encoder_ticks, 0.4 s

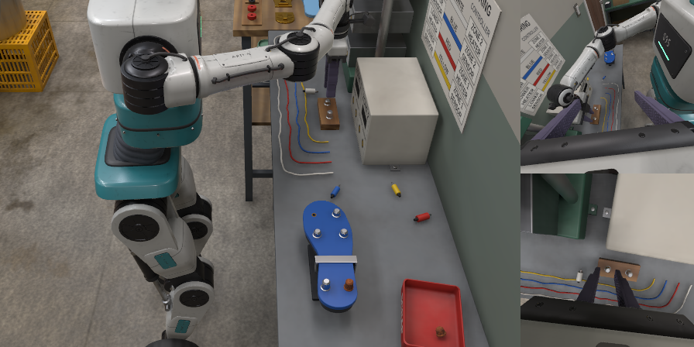R joints 86 -15 -90 52 -94 89 70, 481 126 72, 1 0 -100, -5 -100 0, 34. L joints 54 64 -3 127 -56 93 -17, 318 175 362, 18 -73 -66, -98 -14 -11, 128. Torso joints 384. Base. Camera 185 -1132 956, 6 73 -69, 100 -8 0
3031,1875,1021,2635,983,3055,2839,34,2661,2773,2013,3497,1416,3103,1856,128,384,0,0,2048

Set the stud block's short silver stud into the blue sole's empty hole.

2995,1877,1000,2630,969,3026,2834,26,2661,2773,2013,3497,1416,3103,1856,128,384,0,0,2048
